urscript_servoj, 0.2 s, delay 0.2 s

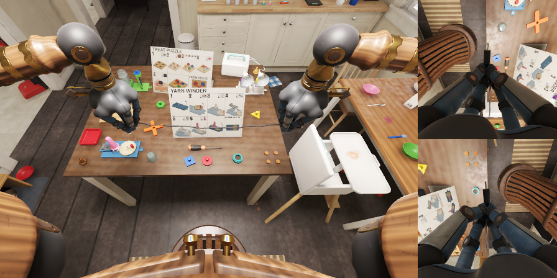R joints 68 97 -87 136 96 -87 -67, 481 -270 437, 0 -1 -100, -71 71 0, 0, tips 0 -9 181, 8 0 183, -1 9 183, -10 -1 183. L joints 68 89 -83 136 -86 95 114, 481 272 438, 0 0 -100, 70 71 0, 0, tips 0 9 183, 12 -3 184, -1 -6 182, -12 2 182. Torso joints 586. Base. Head 0 57. Camera 106 0 937, 54 0 -84, 0 -100 0
servoj([1.1856, 1.6907, -1.5255, 2.3784, 1.6826, -1.5193, -1.1633]) # right
rq_move(255) # right
set_thumb([0.000, -0.009, 0.181]) # right
set_index([0.008, 0.000, 0.183]) # right
set_middle([-0.001, 0.009, 0.183]) # right
set_ring([-0.010, -0.001, 0.183]) # right
servoj([1.1815, 1.5569, -1.4563, 2.3740, -1.4967, 1.6602, 1.9852]) # left
rq_move(255) # left
set_thumb([0.000, 0.009, 0.183]) # left
set_index([0.012, -0.003, 0.184]) # left
set_middle([-0.001, -0.006, 0.182]) # left
set_ring([-0.012, 0.002, 0.182]) # left
set_torso([0.586])
set_base([0.000, 0.000, 0.0000])
set_head([0.0007, 0.9990])

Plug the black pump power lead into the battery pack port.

servoj([1.1857, 1.6907, -1.5254, 2.3781, 1.6837, -1.5192, -1.1634]) # right
set_thumb([0.000, 0.008, 0.171]) # right
set_index([-0.017, 0.000, 0.169]) # right
set_middle([0.000, -0.017, 0.169]) # right
set_ring([0.016, 0.000, 0.169]) # right
servoj([1.1812, 1.5582, -1.4558, 2.3755, -1.4965, 1.6610, 1.9874]) # left
set_thumb([0.000, -0.013, 0.172]) # left
set_index([-0.018, 0.000, 0.168]) # left
set_middle([0.000, 0.017, 0.169]) # left
set_ring([0.013, 0.000, 0.167]) # left
set_head([-0.0020, 0.9995])
